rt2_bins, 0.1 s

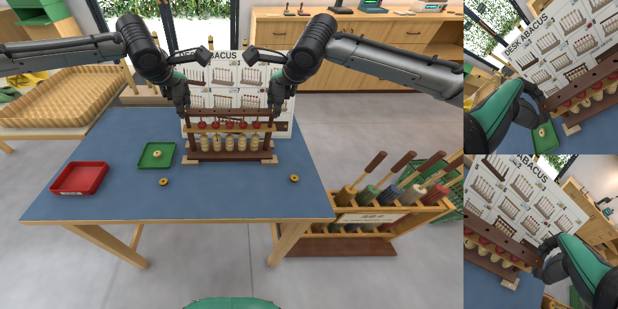R 600 -120 184, -1 0 -100, 100 0 -1, 23, tips 15 27 124, 23 65 125, 6 65 125, -9 40 59, -21 39 54. L 597 139 184, -1 0 -100, -100 -1 1, 23, tips 15 -27 124, 23 -66 125, 7 -65 125, -10 -40 60, -20 -39 54. Base. Camera 159 0 475, 68 0 -74, 0 -100 0

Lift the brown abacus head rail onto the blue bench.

0 128 128 133 128 128 128 231 128 128 128 128 128 128 128 128 128 127 129 127 128 129 127 128 128 133 128 128 128 231 128 128 128 128 128 128 128 128 128 128 128 128 128 128 128 128 128 128
